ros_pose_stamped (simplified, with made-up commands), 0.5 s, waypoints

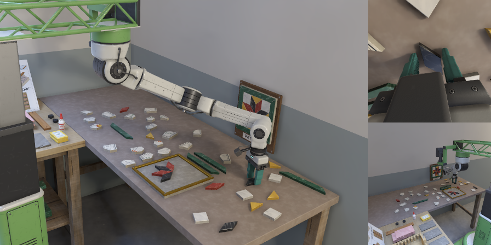R 766 -392 18, 0 0 -100, -35 -94 0, 47. Base. Camera -487 -1238 897, 64 66 -40, 73 -68 5
pose: {position: {x: 0.7661, y: -0.3924, z: 0.0184}, orientation: {x: -0.984, y: 0.176, z: 0.000, w: 0.002}}
gripper: {position: 0.0472}
base: {forward: 0.0000, left: 0.0000, turn_left: 0.000}

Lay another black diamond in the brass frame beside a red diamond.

pose: {position: {x: 0.7649, y: -0.3939, z: 0.0180}, orientation: {x: -0.984, y: 0.176, z: -0.004, w: 0.000}}
gripper: {position: 0.0015}
